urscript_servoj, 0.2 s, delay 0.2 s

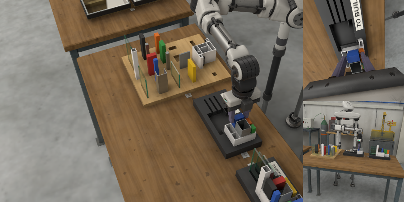R joints 30 103 -88 113 103 -87 0, 643 208 91, 0 0 -100, -99 12 0, 44. Torso joints 621. Base. Camera 1192 811 1071, -25 -62 -74, -89 45 -8
servoj([0.5256, 1.7943, -1.5299, 1.9660, 1.7911, -1.5182, -0.0062])
rq_move(153)
set_torso([0.621])
set_base([0.000, 0.000, 0.0000])

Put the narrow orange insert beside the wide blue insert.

servoj([0.6435, 1.8460, -1.4267, 1.9784, 1.8792, -1.5852, -0.0878])
rq_move(176)
